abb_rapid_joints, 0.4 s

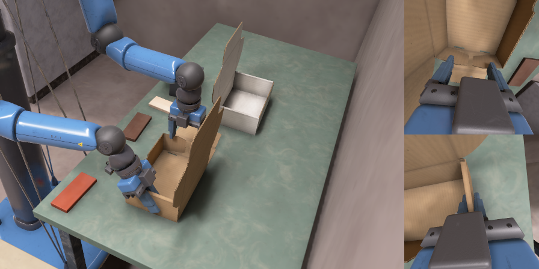R joints -17 -7 94 -12 -54 20, 499 -132 36, 57 -1 -82, 1 -100 2, 14. L joints -16 10 90 0 -99 -75, 484 101 84, 2 0 -100, -100 1 -2, 80. Torso joints 774. Base. Camera 777 -707 888, -21 71 -67, 92 37 9
T_ROB_R: MoveAbsJ [-16.6,-7.2,93.9,-12.5,-53.8,20.4], vmax, fine, tool0;
T_ROB_R: g_MoveTo 14.0;
T_ROB_L: MoveAbsJ [-15.8,9.8,90.2,-0.5,-99.1,-74.8], vmax, fine, tool0;
T_ROB_L: g_MoveTo 79.8;
Set_torso [774.1];
Set_base [0.0,0.0,0.0];

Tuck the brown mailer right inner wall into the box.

T_ROB_R: MoveAbsJ [-17.8,-6.6,92.8,-15.0,-54.1,21.9], vmax, fine, tool0;
T_ROB_R: g_MoveTo 0.3;
T_ROB_L: MoveAbsJ [-15.6,9.7,88.6,-0.1,-97.5,-75.1], vmax, fine, tool0;
T_ROB_L: g_MoveTo 80.5;
Set_torso [773.2];
Set_base [0.0,-0.2,0.0];
